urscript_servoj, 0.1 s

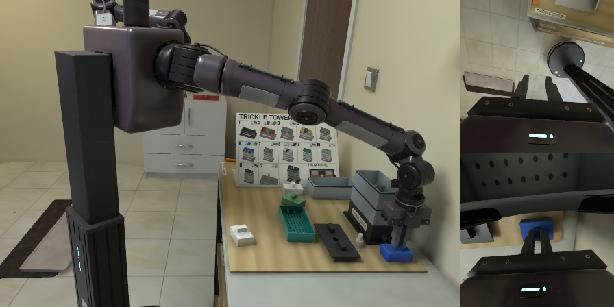R joints 75 52 -126 22 -58 38 24, 453 -668 56, 0 0 -100, 76 -65 0, 11. L joints 148 57 -131 126 -82 28 117, 384 257 336, 0 0 -100, -55 -83 -1, 34. Torso joints 853. Base. Camera -451 -916 584, 66 67 -34, 73 -69 5
servoj([1.3105, 0.9052, -2.1906, 0.3757, -1.0108, 0.6662, 0.4252]) # right
rq_move(230) # right
servoj([2.5798, 0.9934, -2.2843, 2.2050, -1.4277, 0.4961, 2.0420]) # left
rq_move(176) # left
set_torso([0.853])
set_base([0.000, 0.000, 0.0000])

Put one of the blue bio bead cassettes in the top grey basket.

servoj([1.4080, 0.9658, -2.1569, 0.4614, -1.0994, 0.5806, 0.3712]) # right
rq_move(254) # right
servoj([2.5810, 0.9954, -2.2846, 2.2065, -1.4285, 0.4956, 2.0416]) # left
set_base([0.000, 0.000, 0.0003])
